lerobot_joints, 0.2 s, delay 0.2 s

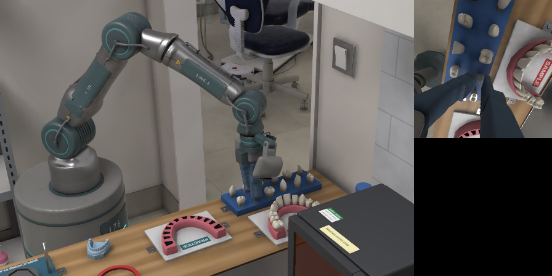R joints -2 31 90 -4 56 131, 635 5 41, 7 -5 -100, 79 -61 8, 13. Torso joints 109. Camera 1175 -1347 958, -40 80 -46, 90 43 -4
{"j1.pos": -1.6, "j2.pos": 30.7, "j3.pos": 89.6, "j4.pos": -3.6, "j5.pos": 55.8, "j6.pos": 131.3, "grip.pos": 15, "t1.pos": 109.1}

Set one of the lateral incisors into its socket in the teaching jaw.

{"j1.pos": -1.8, "j2.pos": 31.0, "j3.pos": 90.6, "j4.pos": -3.6, "j5.pos": 54.3, "j6.pos": 131.5, "grip.pos": 15, "t1.pos": 109.1}
